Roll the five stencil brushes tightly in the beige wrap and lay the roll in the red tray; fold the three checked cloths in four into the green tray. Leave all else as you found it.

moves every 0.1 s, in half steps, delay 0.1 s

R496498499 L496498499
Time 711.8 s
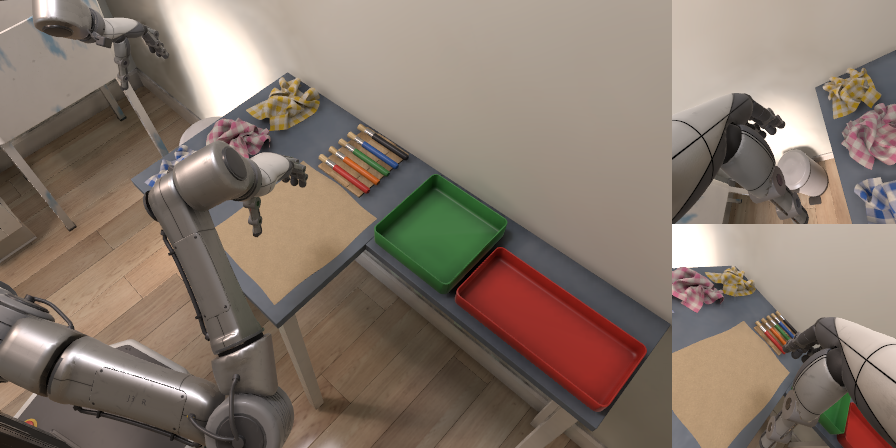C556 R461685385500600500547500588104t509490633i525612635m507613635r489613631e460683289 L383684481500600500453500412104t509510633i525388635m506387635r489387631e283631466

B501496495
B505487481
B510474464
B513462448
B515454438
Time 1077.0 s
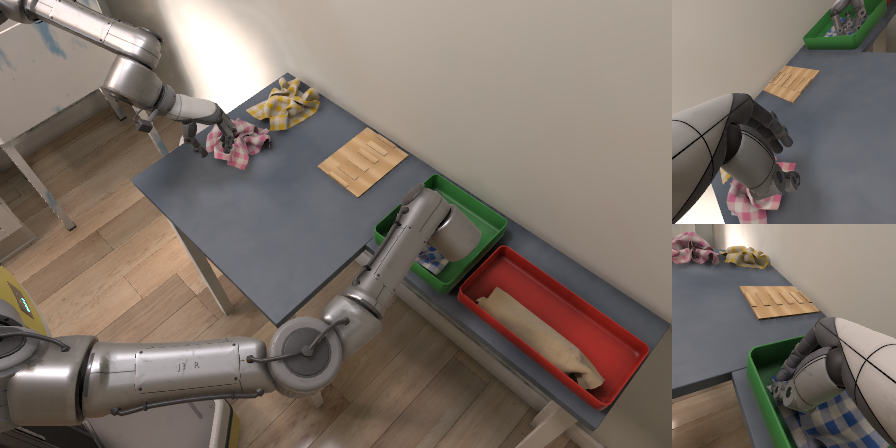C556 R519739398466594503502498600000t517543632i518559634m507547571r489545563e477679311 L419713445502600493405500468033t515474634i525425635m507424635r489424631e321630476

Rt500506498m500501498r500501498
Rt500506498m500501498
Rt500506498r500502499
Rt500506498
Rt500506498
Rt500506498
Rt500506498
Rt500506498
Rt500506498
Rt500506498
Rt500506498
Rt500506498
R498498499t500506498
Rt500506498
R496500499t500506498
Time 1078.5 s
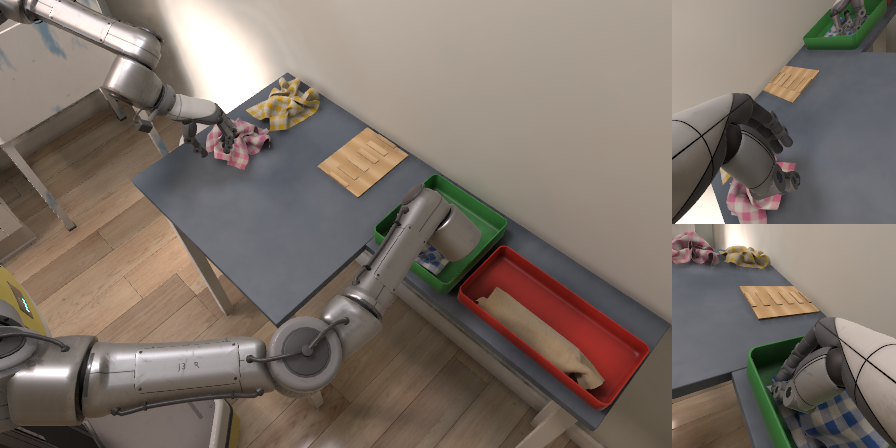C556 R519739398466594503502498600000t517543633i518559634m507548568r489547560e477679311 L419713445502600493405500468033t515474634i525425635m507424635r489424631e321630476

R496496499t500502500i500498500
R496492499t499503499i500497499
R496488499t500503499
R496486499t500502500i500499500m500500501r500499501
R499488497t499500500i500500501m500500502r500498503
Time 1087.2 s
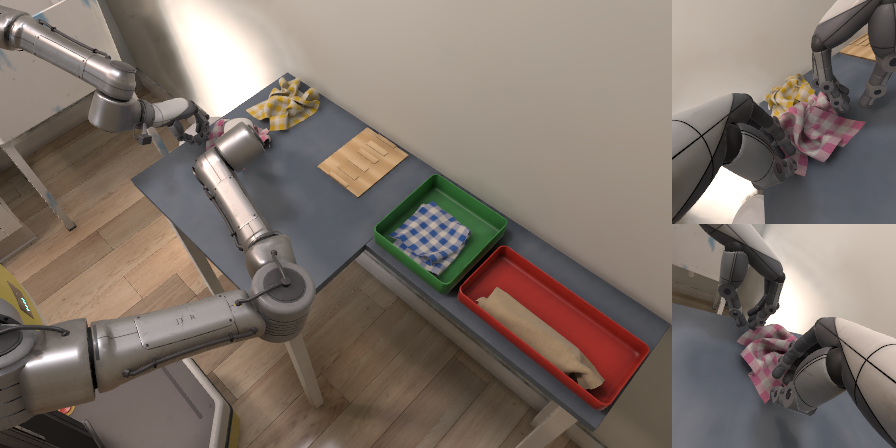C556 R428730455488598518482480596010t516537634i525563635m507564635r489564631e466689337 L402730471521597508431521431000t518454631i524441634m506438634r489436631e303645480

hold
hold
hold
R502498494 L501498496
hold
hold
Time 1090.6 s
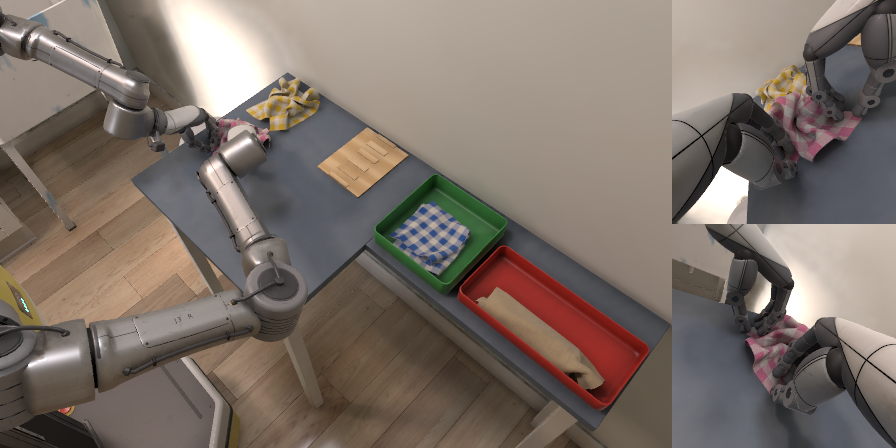C556 R428739459488598518482480596009t517539634i525564635m506564635r489564631e462694340 L406739474521597508431521431009t517461634i525436636m506436635r489436631e307651481

Rt499495501 L501498498t499505501
L500498500
L499498502
L499498504
Rt499495502 L498500506
L500504504
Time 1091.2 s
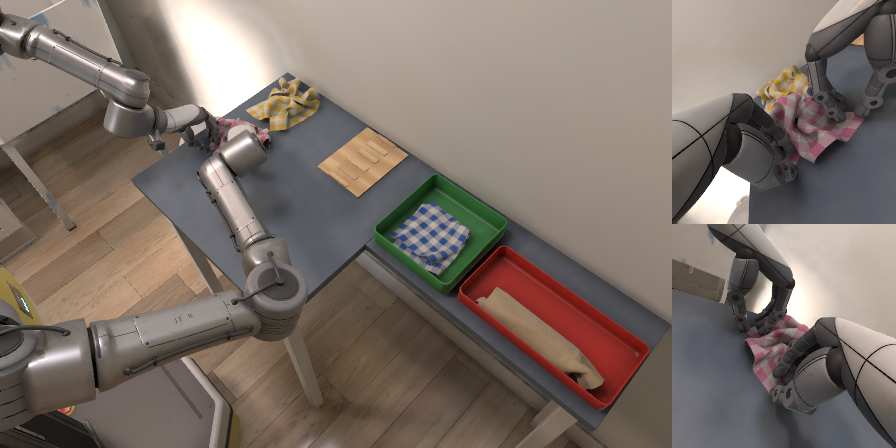C556 R428739459488598518482480596009t517538634i525564635m506564635r489564631e462694340 L406738475521597508431521431012t516464635i525436636m506436635r489436631e306651481

Rt499494502 L499506502
Lt500500501
hold
Rt499493501
hold
Lt500500499
Rt499493501
L502504501502500501500
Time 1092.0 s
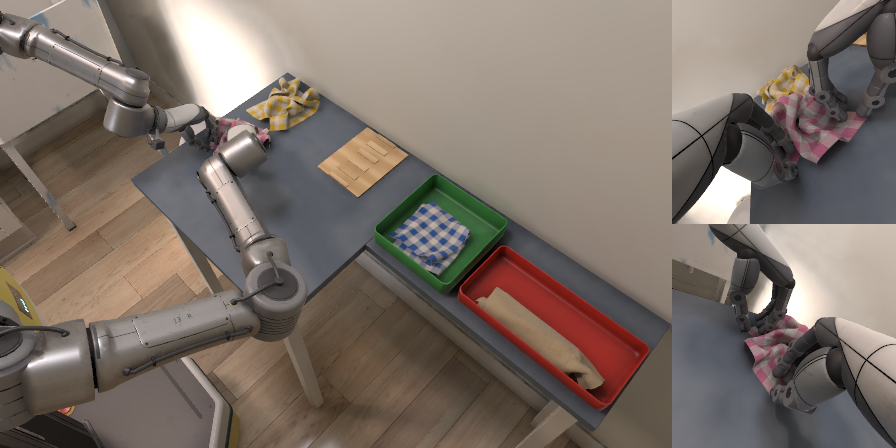C556 R428739459488598518482480596010t517538634i525564635m506564635r489564631e462694340 L406738475521597508431521431011t516463635i525436636m506436635r489436631e306651481

hold
Rt499493502 L500502500
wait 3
Rt499492502 L501498498
L501496498t500500501i500501500m500501500r500501500
L500494500500504500500t500498500i500503499r500503500
L500492500501508498500t501491497i499506498m500503499r500506500
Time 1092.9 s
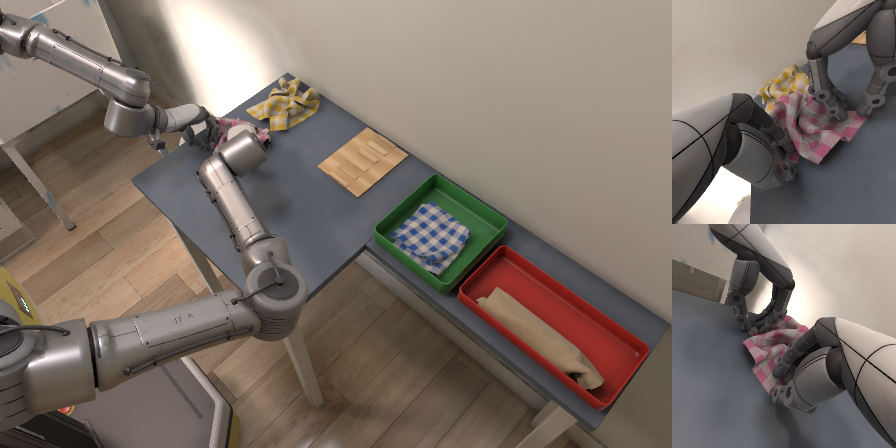C556 R427738459488598518482480596010t516538635i525564635m506564635r489564631e462694340 L406738475521597508430521432009t516463635i525437635m506437635r489437631e306651481

L498494499503514499500t502482493i499511496m500505498r500506500
Rt499492501 L498496499503516499500t502478491i498512495m500507497
L500500500503514499500t501483493i499510496
L500504500501510498500t501486494
L500508500t501486494
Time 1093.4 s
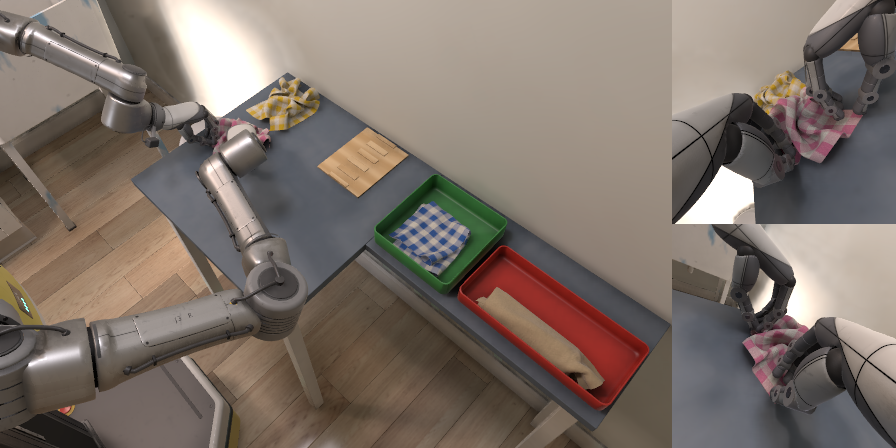C556 R428738459488598518482480596011t516537634i525564635m506564635r489564631e462694340 L406738475523597508423523440000t519451631i525442634m507443633r489443631e303650480

L500506500t501486494i498511496m500502500r500501500
L499504497t501486494
Lt501486494i497512496m499503499r500502500
Lt501485493
L501498498t501485494i497513495m500504499
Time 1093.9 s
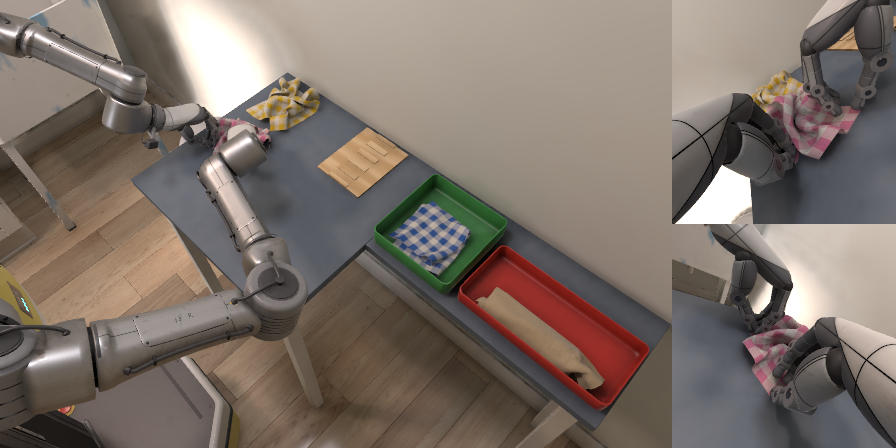C556 R428738459488598518482480596011t516537634i525564635m506564635r489564631e462694340 L405739476523597507422523441000t519450631i525442635m506444633r489444631e303650480

Lt501485493
Lt501485493r500501500
L501502498t501484492i498514494
L501504498t501484492r500501500
L499504497t501484492m499503498
Rt499493502 L499504497t501484493
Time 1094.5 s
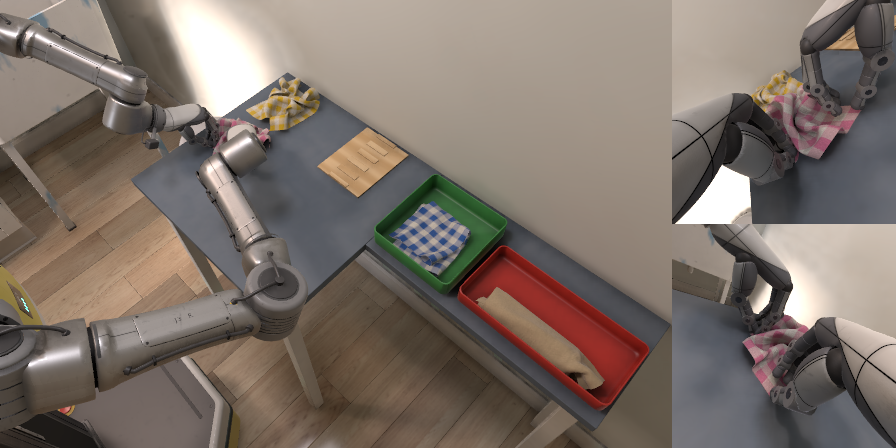C556 R428738459488598518482480596011t516537634i525564635m506564635r489564631e462694340 L406740476523597507423523441000t519450631i525442635m506445633r489446631e303651481

Lt501484493
Lt501484493
Lt501485493
Lt501485493
Lt501485493
Rt499493501 Lt501485493
R500508494500504500500t499492501i500502500m500501500r500501500 L499504497499504504500t501487494i497512495m500502499
R499506487500508500500t499493501i500501500m501500500r499500500 L495504496498510506500t499496499i498506498m501499501r500497500
R497506480500510500500t498489501i500503500m500502500r500503500 L491502495498514506500t498509502i500498500m501493502r500492500
R498506476498512499500t498491501i500501500m500501500r500501500 L487502495499516504500t498511503i500498500m501495502r500494500
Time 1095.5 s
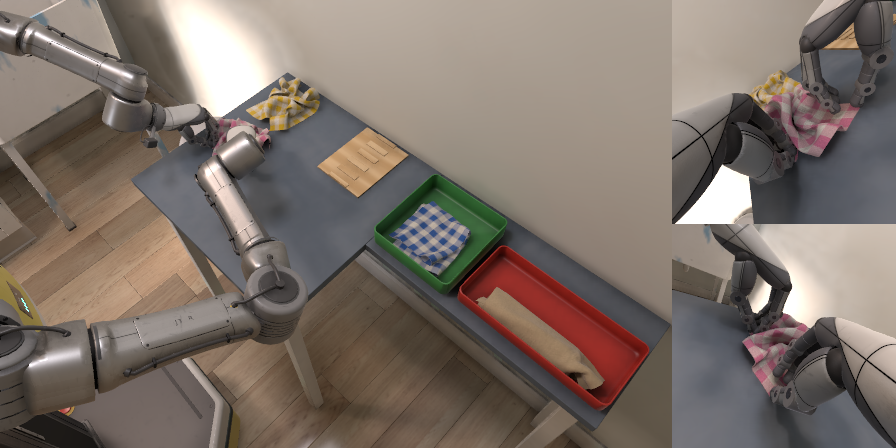C556 R427738457489598519486480597012t516537634i525565635m507565635r489565631e462696338 L405740475521598505419520445000t519450631i525440636m506444633r489443631e303648480

R496504475497512501500t498488501i500503500m500504500r500504500 L485502494499516504500t497515503i500497500m500491502r500493500
R495506473497512501500t498490501i500501500m500501500r500501500 L481502493499516504500t497515504m500493502r500497500
R497506469498512499500t498487501i500504500m500504500r500504500 L481504493499516504500t497518504i500496500m500491502r500495500
R497506467498514499500t498490501i500501500m500501500r500501500 L479504492499514502500t497519503i500495500m500498500r500497500
R497506467498514499500t498488501i500504500m500504500r500504500 L478506492499514502500t496521503i500495500m500498500r500496500
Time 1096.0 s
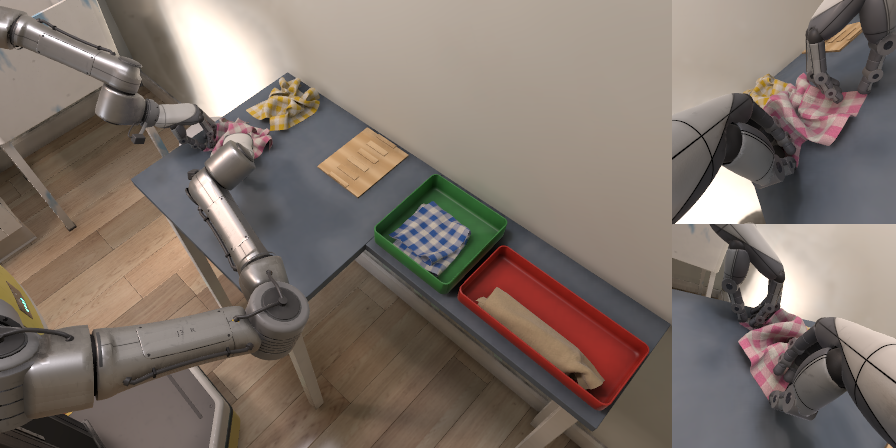C556 R427738451492598518497481598023t515530634i525569635m507569635r489569631e462701333 L401739474520598502412518457008t517458633i525436635m507433636r489435631e299644480

R498506465496512500500t498491501i500501500m500502500r500502500 L476508491499516504500t496520502m500500499
R498506465496512500500t498489501i500504500m500504500r500504500 L476508491499516504500t496521502i500497500m500498500r500496500
R497506467497512501500t499491501i500501500m500501500r500501500 L478508490499514504500t497520502r500498500
R497506467498512499500t498490500i500504500m500503500r500503500 L478510490499514502500t496521502i500496500m500495500r500495500
R497506469498512499500t499492500i500501500m500501500r500501500 L478510492499516502500i500498500m500497500r500497500
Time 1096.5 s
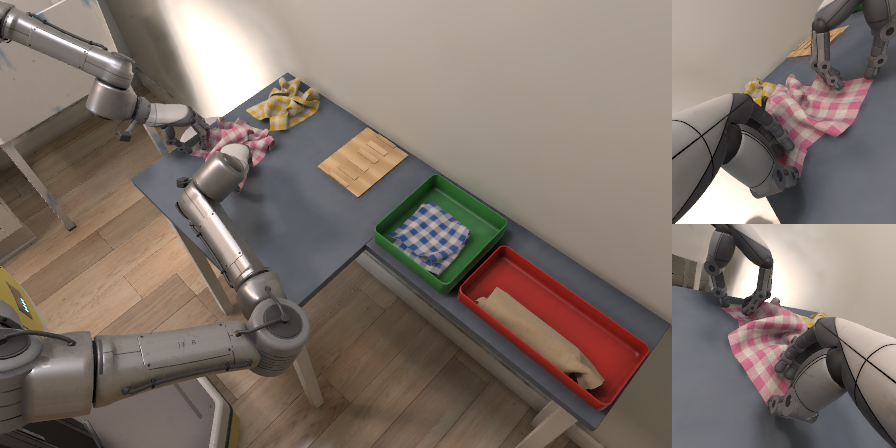C556 R426738443493598517507484598031t514525634i525572635m507572635r489573631e462705328 L396739472518598498406516469023t515470633i525431635m507431635r489430631e297639479

R498506471497512501500t498490500i500504500m500504500r500504500 L478510492499516502500t496521501i500495500m500495500r500495500
R499506474497512501500t499493500i500502500 L482510491499516502500t497519501i500497500m500498500r500498500
R500506477498514499500t499492500i500504500m500504500r500504500 L484512492499514504500t497521501i500495500m500495500r500495500
R501506479498514499500 L488512493499514504500t497520500i500495500m500495500r500495500
R501506485497510501500t499495501 L489512494499512502500t497518501
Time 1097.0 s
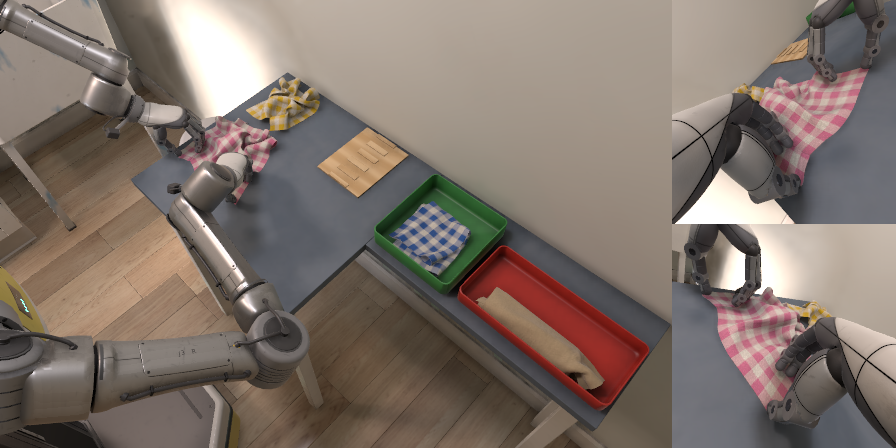C556 R425738437495599516518485597041t514520634i525577635m507577635r489578631e461709325 L392738470515599495403513481039t514480634i525425635m507424635r489423631e301630477

Rt499496501 L493512497
Rt499497501 Lt500498501i500503500m500502500r500503500
Rt499497501 Lt501485498i499508499m500505499r500507500
Rt500498501 Lt502475495i499513497m500507498
Lt502475495i499511497m500507498r500505500
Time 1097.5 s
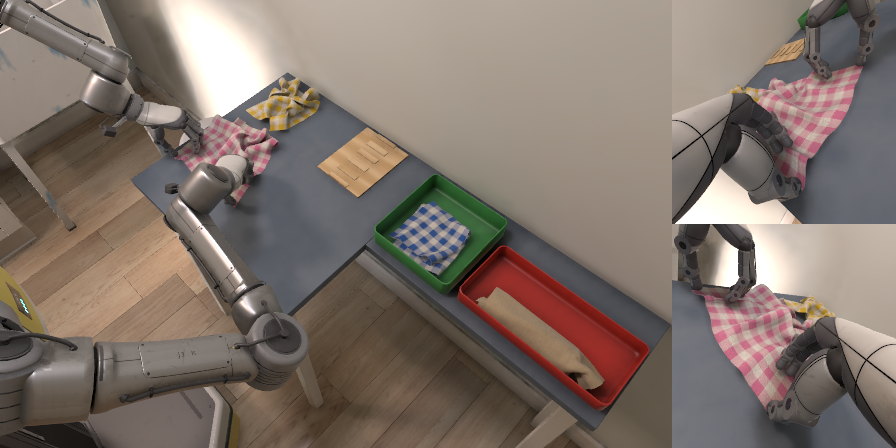C556 R426738436495599515520486597041t514520634i525578635m507578635r489578631e460709325 L391739469513599495402512484026t515470632i524430634m507427634r489427631e302628477

R499506497t500499501 Lt500489498i500506499r500504500
R499506497t500500501 Lt499499500m500503500r500505500
R499506497496500500500t500501500 L501500498500500504500t498505502i500499501m500502501r500505500
R500506500486500503500t500501500 L503502497498500512500t498507503i500499501r500505500
R501504503486500503500t500501500 L504502500499500515500t498508503i500498501
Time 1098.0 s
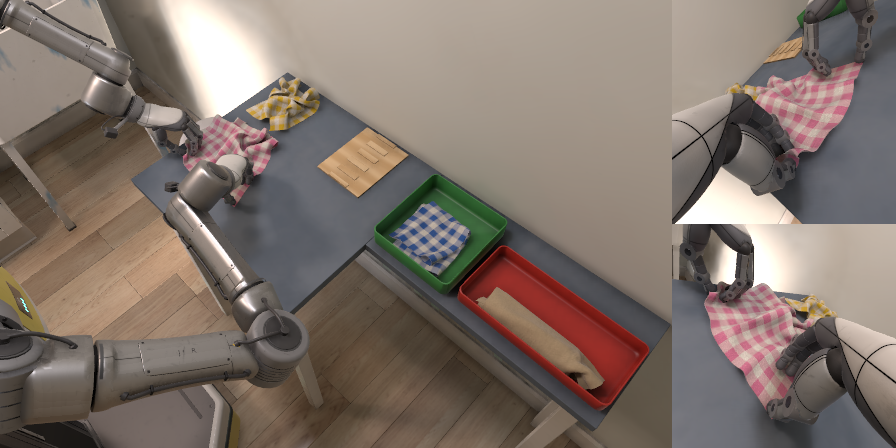C556 R425738436494599510520492598040t514522635i525578635m507578635r489578631e461707327 L391740470511599494402509484009t517459630i524435634m507433634r489434631e307626476

R502504501t500501500 L501504498t498508503r500503500
R499502497498500499500 Li501499501m500500501
R497504497t500501499 Lt498508502
R498504499t500501499 Lt498508502r500501500
Lr500501500
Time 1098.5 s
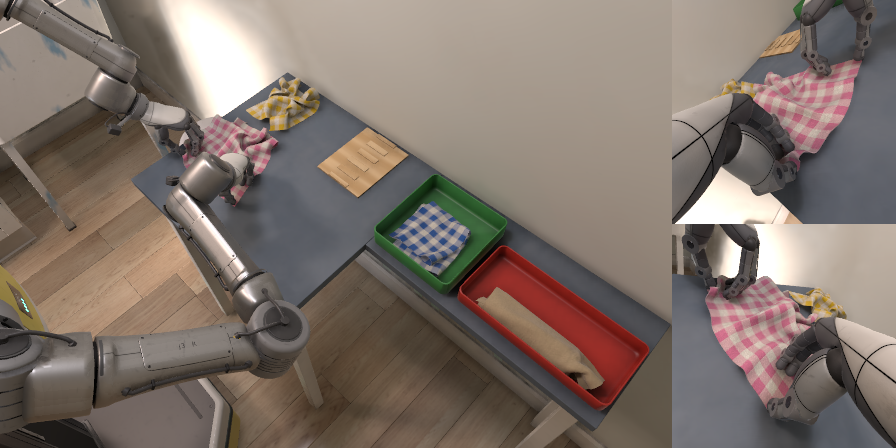C556 R426739436494600506520495598039t514523634i525578635m507578635r489578631e461705329 L391740470507600494402506484013t517463632i525434635m507434634r489437631e311623475

R500504500 L498504499m500500501
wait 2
Lt499506502r500501500
R499504497
R499506497t500502501
hold
Rt500500501r500499500
R500508500t500501500r500498500 Lt499502501i500502500m500501500
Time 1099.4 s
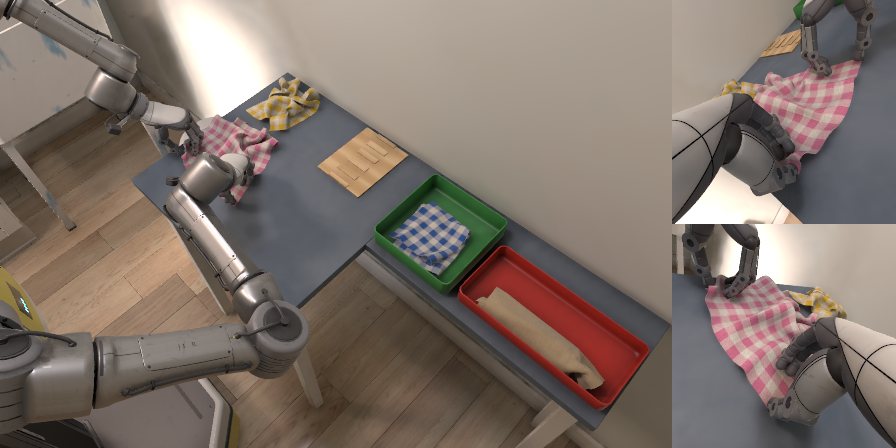C556 R426739436494600506520496598038t514524634i525578635m507578635r489578631e461705329 L391739470507600494402506484014t516464633i525434635m507434635r489439631e312622475

Rt501507499i500496500m500498500r500494500
Rt501503500i500498500r500498500 Lt500498499i499504499m500503499
R500506500t500502500i500499500m500499500r500498500 Lt500497499i499505499r500501500
Rt500506499i500497499m500498499r500497500 Lt499498500i499503500
R499506497t501511498i499494499m500497499 Lt499500501i500501500
R499506497t501514497i499493499m500496499r500497500 Lt499498500i500502499m500501500
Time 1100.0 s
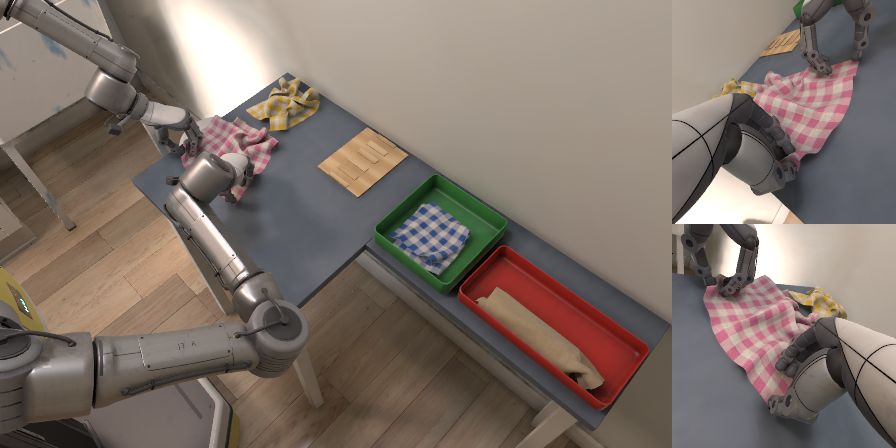C556 R426739436493600506520496598030t515529634i525574635m507575635r489573631e461705329 L391740470507600494402505484007t517461632i524439634m507437634r489440631e312622475

R499506497t500511498i499495499m500496500r500498500 L501506498t499499500i500502499m500502500r500502500
Rt499492502i501503501m500499501r500502500 Lt499501501i500500501m500501501
R501504498t498495502i501502501m500501501r500499500 L499504497t499504501i500498501
R501506498t499500500i500498500m500500501r500497500 Lt499505502
R501508498t499500500i500497499 Lr500501500
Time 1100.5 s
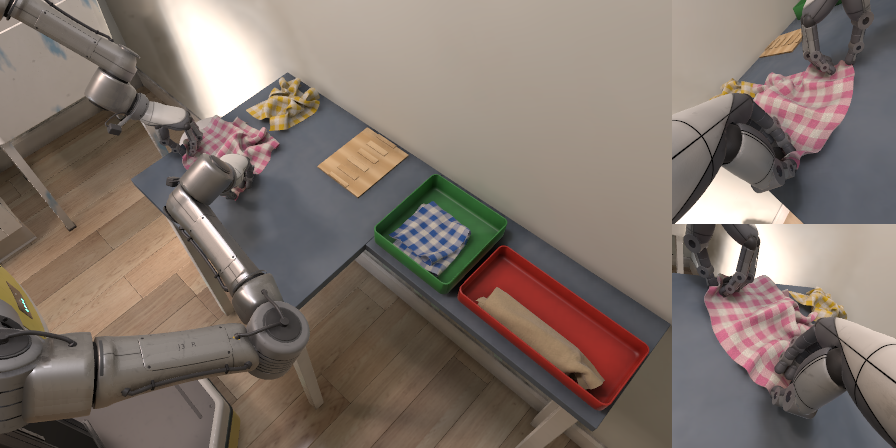C556 R426739436493600506520495598018t516537633i525571635m507572634r489571631e461706328 L391740470507600494402506484004t517459632i524439635m506439634r489442631e312622475

Rt499499501i500498500r500497500 Lr499500500
Rt499497501 Lt499506502i501497501m500496501r500494500
Rt499502500i500498500 Lt499505502i501498501m500498501r500494500
Rt500506499i499496499m500498500r500499500 Lt499506502m500497501r500495500
Rt500508498i499495498m500497499 Lt499505502
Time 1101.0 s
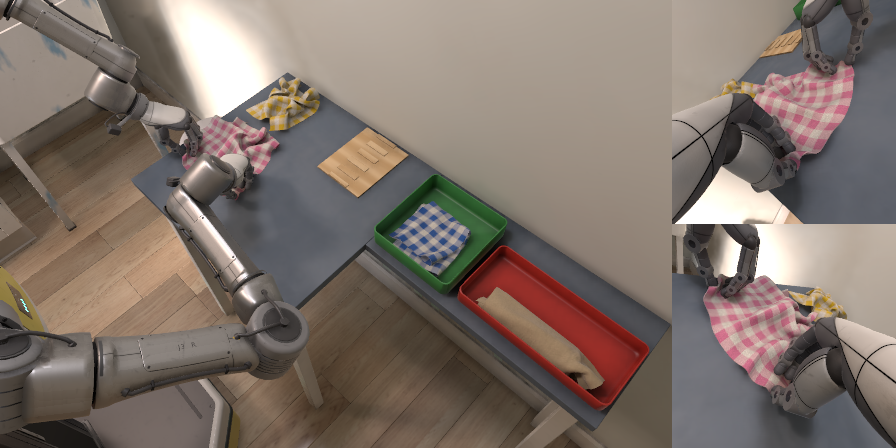C556 R426739436494600507520495598013t517540632i524567634m507571634r489567631e461706328 L391739470507600494402506484006t517459632i525436636m506438634r489436631e312622475

Rt500507498i500495499r500498500 Lt499501501i499503499m500500501r500503500
Rt499504498m500498500 Lt500496499i499505498m500501500r500506500
R499506497t499501500i500499500 Lt500497499
Rt499502500i500499500m500499501r500499500 Lt500495499i500504499m500502500
R499506497t499502500i500498500 Lt500496499m500501500
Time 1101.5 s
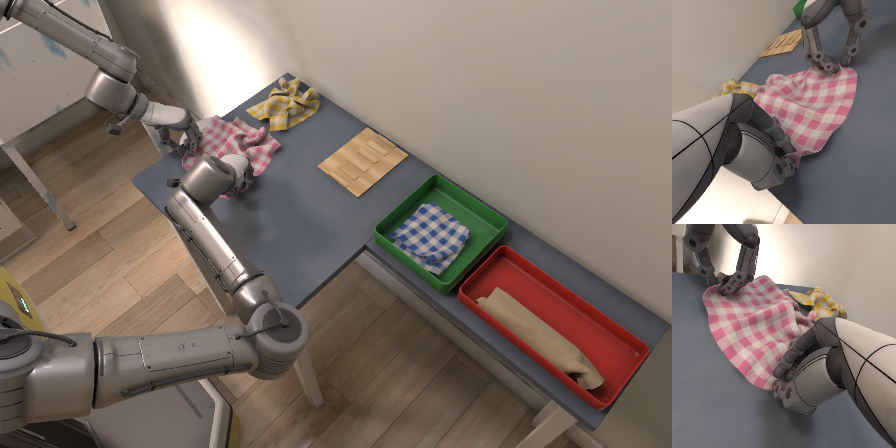C556 R426740436494600507520495598002t518546631i524562634m507566633r489565631e461706328 L391740470507600494402506484001t518457632i525440634m506439634r489442631e311622475

Rt499503499m500499501r500499500 Lt500494498i499504499m500502500
Rt499503499i500497499m500499501r500498500 Lt500493498i499505499r500501500
R500508496t499503499m500499501 Lt500493498m500502500
Rt499503499m500499501 Lt500492498i499506498r500501500
Rt499503499r500499500 Lt500492498m500502500r500502500
Rt499503499 Lt500491497m500503499
Rt499503499 Lt500491497i499507498
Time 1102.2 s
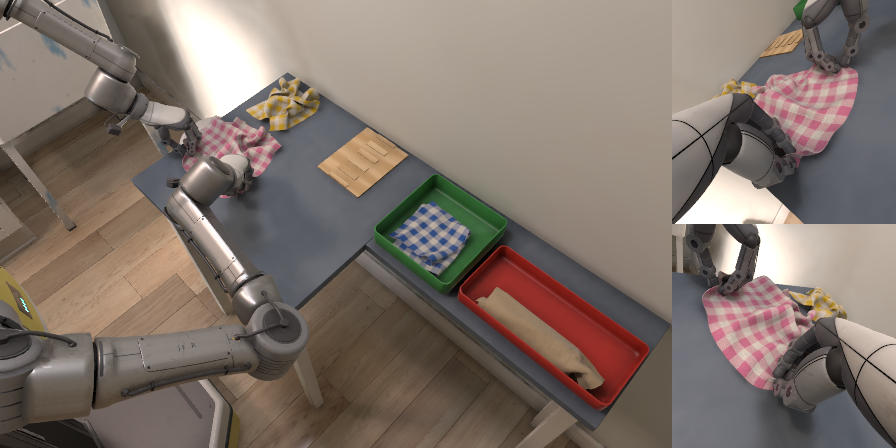C556 R426740436494600507520494598000t518547631i525562633m507564633r489562631e461706328 L391739470507600494402506484000t518456633i524441635m507441634r489444631e311622475

Rt499503499m500500501 Lt500491497
Rt499503499 Lt500491497
Rt499503499 Lt500491497
Rt499503499 Lt500491497r500501500
Rt499503499 Lt500491497
R501506498t499503499 Lt500491497
Rt499503499 Lt500491497
Rt499503499 Lt500491497
Rt499503499i499497499 Lt500491497
Rt499503499 Lt500491497
Rt499503499 Lt500491497
Rt499503499 Lt500491497
Rt500510496i499493498m500498500 L501504498t501483493i499512495m500505498
R501502496t500513494i499491497 L501500498t502480492i498513495m499506498
R501498496t500513494m500497500r500499500 L501496498t502480492
R500492496t500513494i499490497 L501490498498500499500t502480492
R500484496t500513495 L500484496t502479491i498515494m500506498r500501500
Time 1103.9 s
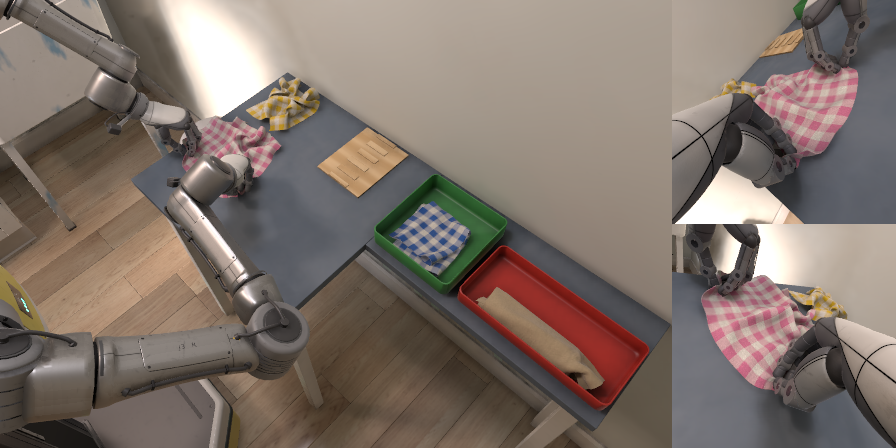C556 R426740436493600506520495598000t519549630i524562634m507561633r489562631e461706328 L391739470507600494401505484000t518456633i524440635m506442634r489445631e312621474

R500480496t500512495i498489496m500498500r500499500 L500480494t502479491i498515494
R503478493t500510496i498490496r500498500 L500480494t502479491
R504476489t500510496i498489496m500498500 L501478492499502502500t502479491m500506497r500501500
R505474487t500510496 L502476488t502479491i496515494
R506476485t497487505i501501501m500502502r500498500 L503476486t502479491
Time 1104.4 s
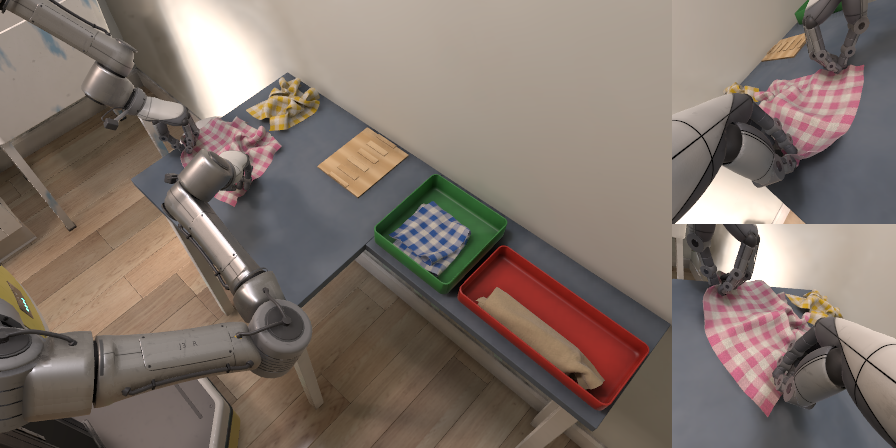C556 R426735435493600506520495598000t519553629i524562635m507560633r489560631e463703328 L391734469506600492401505484000t518456633i526441635m506443635r489446631e314614472

R502484490t498491505i500498501m500499502r500495500 L502486490t502479491
Ri500496501m500498502r500496500 Lt502479491
Rt500500502i500495500m500496501 Lt502478491
Rt500501500i500495499 Lt502478491
Rt501510496i499493497m500496498 L499498497t502478490m499506497
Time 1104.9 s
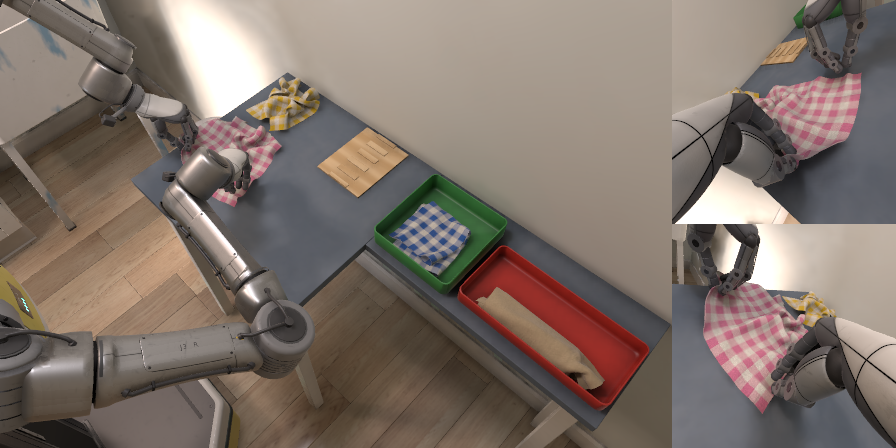C556 R427732434493600506520495598000t518545635i525558636m507558636r489555631e464702327 L392732468506600492401505484000t518455633i524441636m507443634r489447631e315613471

Rt502520492i498488495m499494497 Lt502478490i498516493m499507497r500501500
Rt502519493 Lt502478490
R499498497500496500500t500509497i498495498m500499499r500502500 Lt502478490
R498498499500492500500t499496500i499501500m501504501r500505500 Lt502479491i496515494
R497498501500490500500t498489501i500506500m501508501r500507500 Lt502479491
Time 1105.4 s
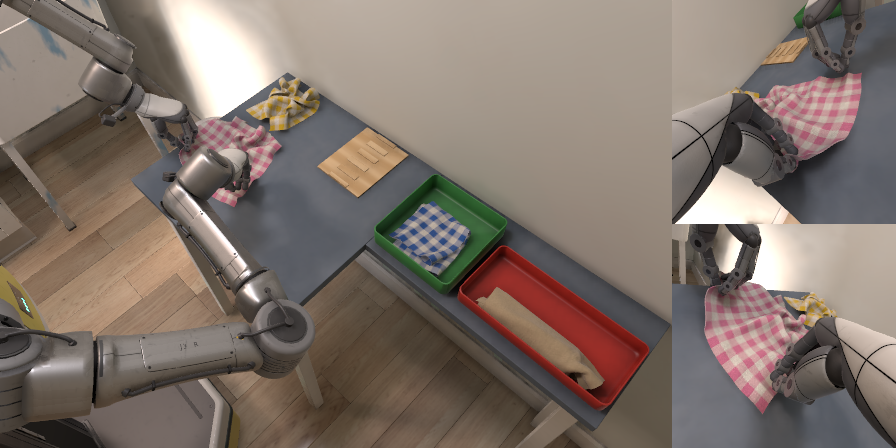C556 R426732434493600506518495598000t518548634i525558636m506556634r489557631e464702327 L392732468506600492401505484000t518455633i527442635m506443635r489448631e315613471

R496500500500488500500t499493501i500503500m500504501r500503500 Lt502479491
R496500500500486500500t499493500i500505500m500505500r500504500 Lt502478491
R496500500500486500500m500502500 Lt502478490
R496500500500488500500t499494500i500505500m500505500r500506500 Lt502478490
R496500500500486500500t500498500i500502500m500502500r500503500 Lt502478490m500507497
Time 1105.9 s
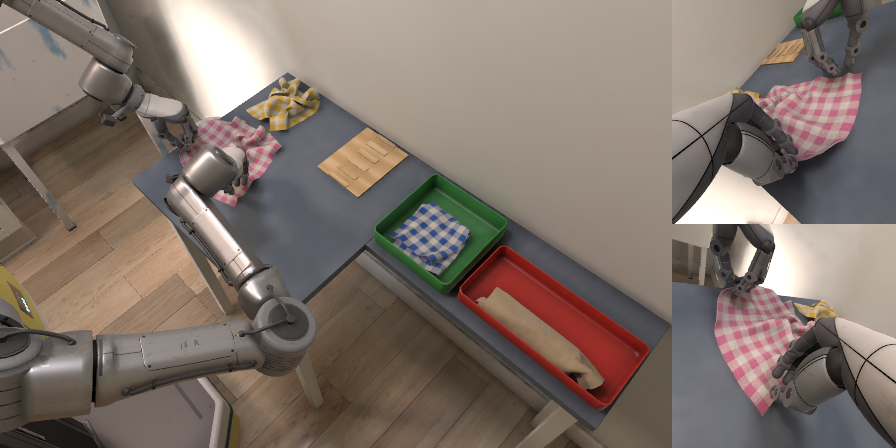C556 R425732434493600505506496600010t516537634i525564635m507563635r489564631e465700327 L392732468506600492401505484000t518455633i526442636m506443635r489448631e315613471

R496500500500486500500t499496500i500504500m500505500r500505500 Lt502478490
R496498500499486502500m500503500r500503500 Lt502478490
R496498500499486502500t499494500i500506500m500506500r500505500 Lt502478491i496515494r500501500
R496500500498486499500t500497500i500502500m500502500r500502500 Lt502478491
R493500502498486499500t499495500i500505500m500505500r500504500 Lt502478490
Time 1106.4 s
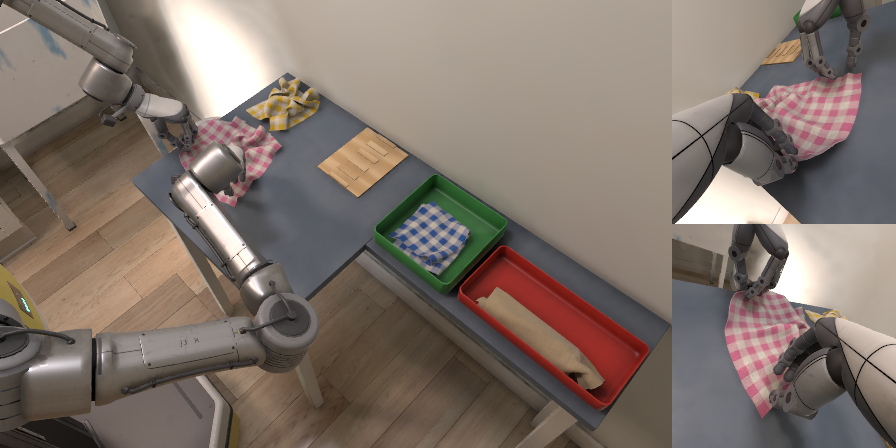C556 R424733435492600503493497600023t515531634i525570635m507570635r489570631e466697328 L392732468506600492401505484000t518455634i526442636m506443635r489448631e315613471

R495500502500488500500t500498500i500502500m500503500 Lt502477490i496516493m500508497
R495498502500488500500t499495500i500505500m500506500r500506500 Lt502477490
R496500500500486500500t500498500i500502500m500502500r500502500 Lt502477490
R496502500500488500500t499495500i500505500m500504500r500505500 Lt502477490
R496506499500490500500t500497500i500502500m500502500r500502500 Lt502477490
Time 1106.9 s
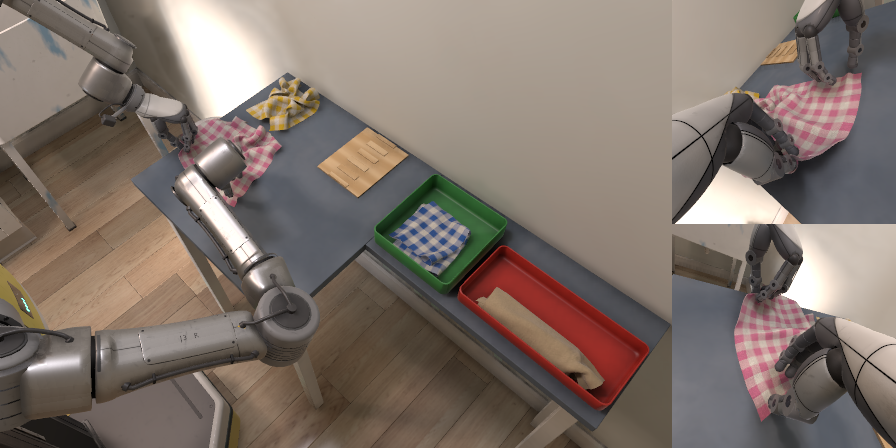C556 R423734436492600501481497598034t515526634i525576635m507576635r489577631e467694330 L392732468506600492401505484000t518455634i528443636m506444635r489449631e315613471

R498510499t499495500i500505500m500505500r500505500 Lt502477490
R501514498r500503500 Lt502477490
R499518497 Lt502477490
R499516497 Lt502477490
R499512497 Lt502477490
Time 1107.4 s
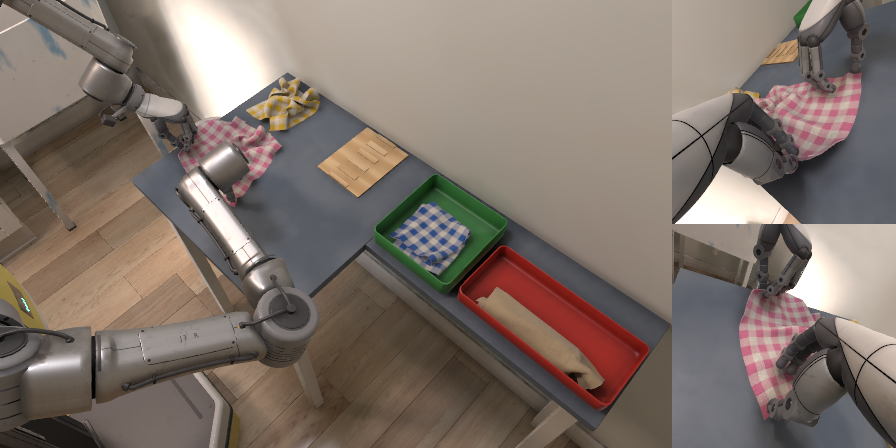C556 R423737436492600501480497598042t514522634i525580635m507580635r489580631e466696329 L392732468506600492401505484000t518455634i528443636m506444635r489449631e315613471

R499506497 Lt502477490m500508496
R499502497 Lt502477490
Lt502477490
Lt502477490
Lt502477490
R501500498 Lt502477490
R501504498 Lt502477490
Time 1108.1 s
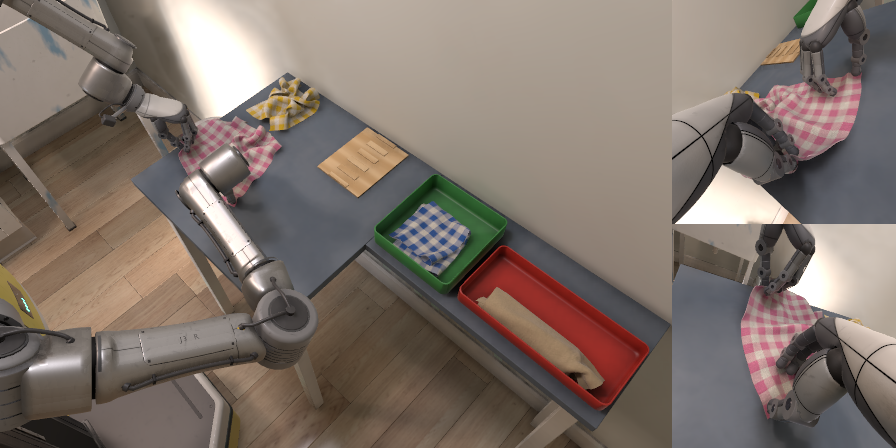C556 R423738436492600501480497598042t514522634i525580635m507580635r489580631e466697329 L392732468506600492401505484000t518455634i528442636m507444635r489449631e315613471

R499506497 Lt502477490
R499508497 Lt502477490
R500508496 Lt502477490
Lt502477490
Rt500499501 Lt502477490
R499508497 Lt502477490
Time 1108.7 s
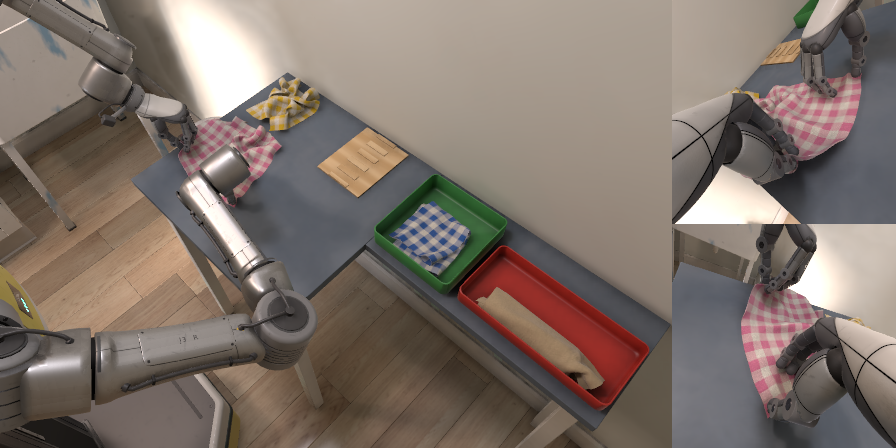C556 R423739436492600501479498598041t514522634i525580635m507580635r489580631e466697329 L392732468506600492401505484000t518455634i528442636m507444635r489449631e315613471

Lt502477490
Lt502477490
Lt502477490
R499506497 Lt502477490
Lt502477490
Lt502477490
Lt502477490
Lt502477490
Rt500499500 Lt502477490
Lt502477490
Lt502477490
R500508496 Lt502477490
Rt500499501 Lt502477490
Rr500498500 Lt502477490
Rt500505500i499497500m500498500r500494500 Lt502477490
Rt501511498i499493499m500496499 Lt502477490
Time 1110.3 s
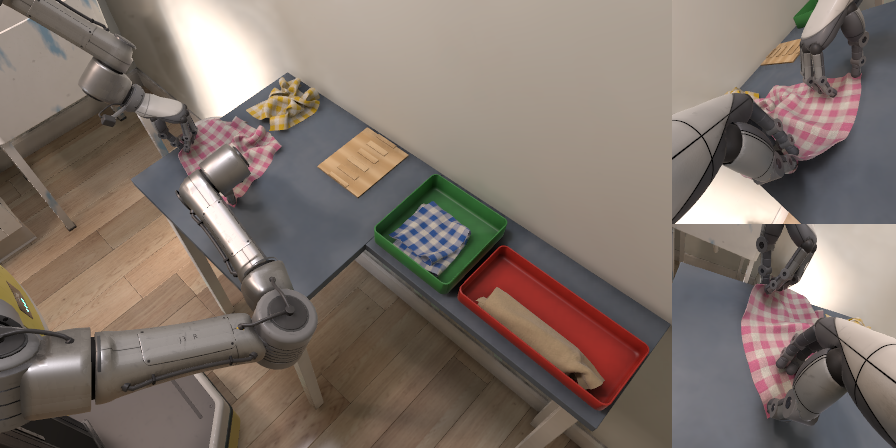C556 R423739436492600501479498598039t514523634i525578635m507579635r489577631e466697329 L392732468506600492401505484000t518455634i528442636m507444635r489449631e315613471

R499506497t501513497i499492498m500496499r500495500 Lt502477490
Rt501513497i500493498m500496499r500497500 Lt502477490
R501504498t500506499i500497500r500497500 Lt502477490
R501504496t499504499i500497500m500497500 Lt502477490
R500504496t499502500r500498500 Lt502477490
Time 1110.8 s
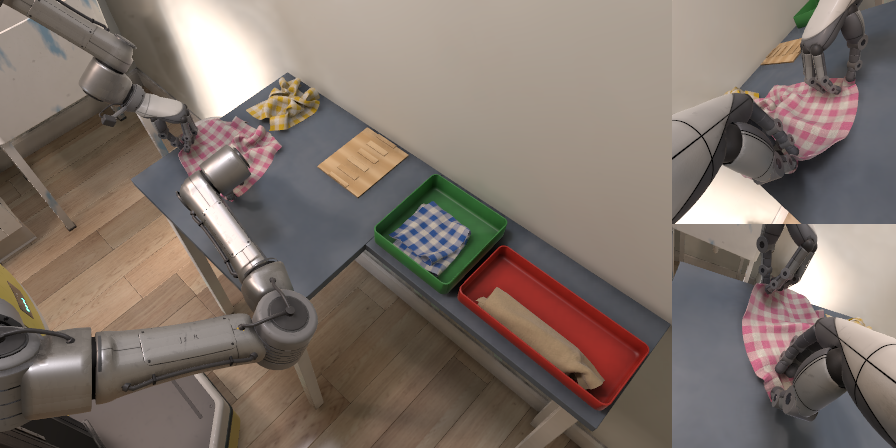C556 R423740436492600501479497598020t516537632i524570634m507574634r489572631e465698329 L392732468506600492401505484000t518455634i528442636m507444635r489449631e315613471

R500506496t499499501i500499500m500498501r500498500 Lt502477490
Rt499496502i500501501r500498500 Lt502477490
R501508498t498495502r500498500 Lt502477490
Rr500498500 Lt502477490
R501508496t499495501 Lt502477490
Rt499493501i501502500m500501501r500502500 Lt502477490
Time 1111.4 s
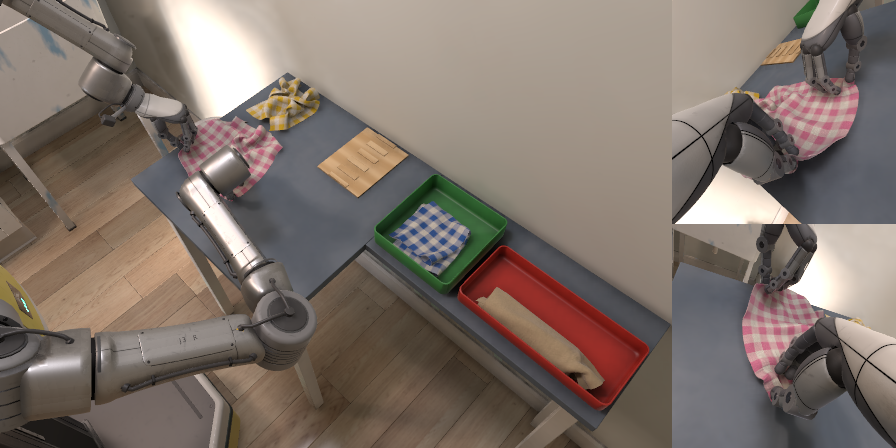C556 R423740436492600501479497598019t516536632i524570635m507571634r489569631e465698329 L392732468506600492401505484000t518455634i528442636m507444635r489449631e315613471

Rt499493502i501502501r500504500 Lt502477490
Rt499493502r500504500 Lt502477490
Rt499495502i500499500m500500501r500501500 Lt502477490
Rt499498501m500501501r500497500 Lt502477490
R501506496t500504500i499495499m500499501r500495500 Lt502477490
Rt500508498i499494498m500498500 Lt502477490
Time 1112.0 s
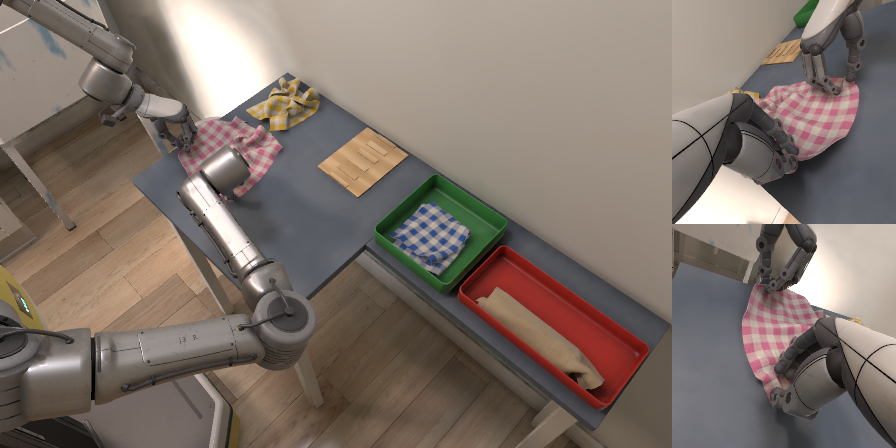C556 R423739436492600501479497598019t516536633i525570635m507571634r489569631e465698329 L392732468506600492401505484000t518455634i528442636m507444635r489449631e315613471

R501508496t500509498i499494499m500497500 Lt502477490
Rt500507498i500496499m500497500r500498500 Lt502477490
R500506496t499504499i500497500r500498500 Lt502477490
Rt499503499i500497499m500498500r500498500 Lt502477490
R500506496t499503500r500498500 Lt502477490
